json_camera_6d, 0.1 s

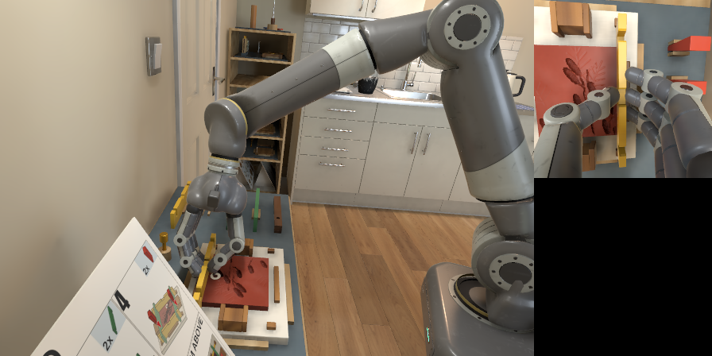R -119 162 648, -19 98 6, -98 -19 -2, 4, tips 0 -16 175, 30 11 178, 0 11 178, -30 12 178. Base. Camera 488, 8 -91 -40
{"arm": {"position": [-0.119, 0.162, 0.648], "rotation": [0.008, 0.063, -0.998, -0.982, -0.187, -0.020], "gripper": 0.004, "thumb": [0.000, -0.016, 0.175], "index": [0.030, 0.011, 0.178], "middle": [0.000, 0.011, 0.178], "ring": [-0.030, 0.012, 0.178]}, "base": [0.000, 0.000, 0.000]}

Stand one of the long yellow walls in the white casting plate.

{"arm": {"position": [-0.119, 0.163, 0.648], "rotation": [0.006, 0.059, -0.998, -0.982, -0.187, -0.017], "gripper": 0.004, "thumb": [0.000, -0.018, 0.175], "index": [0.030, 0.011, 0.178], "middle": [0.000, 0.012, 0.178], "ring": [-0.030, 0.012, 0.178]}, "base": [0.000, 0.000, 0.000]}
